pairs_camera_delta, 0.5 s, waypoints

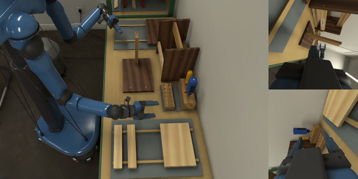R 112 109 1330, 94 -4 34, -16 83 53, 75. L -99 -407 1710, 60 78 -15, 21 -34 -91, 0. Base. Camera 1278, 0 -59 -80

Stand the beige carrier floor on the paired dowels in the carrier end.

R: position x=+14 y=+160 z=-46 rotation rx=+17.3 ry=+9.0 rz=+13.7 | L: position x=+0 y=+0 z=+0 | base forward=+0 left=+0 turn_left=+0.0
